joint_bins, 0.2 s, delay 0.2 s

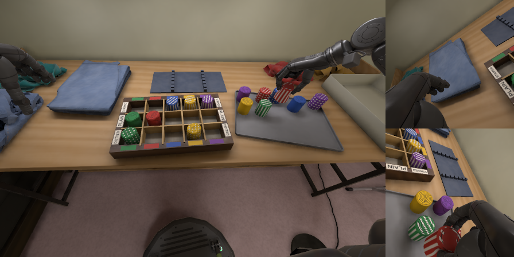R joints 96 75 -72 78 108 -74 -38, 528 -466 140, 0 0 -100, 77 64 0, 34, tips 15 22 124, 24 71 125, 7 71 125, -9 41 63, -21 39 57. L joints 100 61 -57 113 75 -96 46, 496 283 237, 0 0 -100, -100 0 0, 96, tips 15 12 123, 21 -106 124, 4 -106 125, -13 -107 122, -28 -104 102. Torso joints 183. Base. Head -11 43. Camera 153 -17 467, 59 -14 -79, -19 -98 3

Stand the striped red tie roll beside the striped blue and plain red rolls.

133 118 121 145 118 136 155 83 128 128 128 128 128 128 128 128 128 128 128 128 128 128 128 128 128 128 128 128 128 128 255 128 128 128 128 128 128 128 128 128 128 128 128 128 128 128 128 128 128 128 128 128
